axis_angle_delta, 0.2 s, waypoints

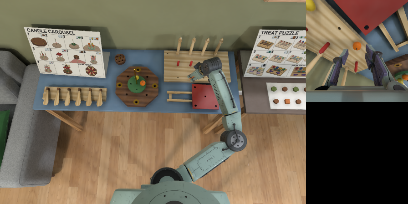R 829 -174 96, 27 16 -95, -70 71 -8, 48. Base. Camera 251 55 1236, 33 1 -94, 2 -100 0

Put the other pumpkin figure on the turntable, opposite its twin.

position: 0.0 0.0 0.1; rotation: -0.82 0.10 0.56 0.2
base: 0.0 0.0 0.0
